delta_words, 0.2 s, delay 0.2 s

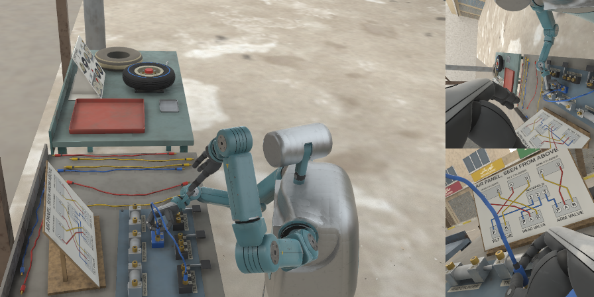R -162 1242 1534, -4 43 -90, -100 -4 2, 2, tips 18 35 106, 18 59 107, 6 45 62. L -23 761 1186, -59 81 2, -12 -6 -99, 96, tips 15 12 123, 21 -106 124, 4 -106 125. Base. Camera 2153, 3 49 87, 100 -7 0

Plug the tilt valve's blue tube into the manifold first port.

R left 2 down 1 away 1 tipnear 2 tipleft 5 close 2t501506497i501494497m500500501 L right 0
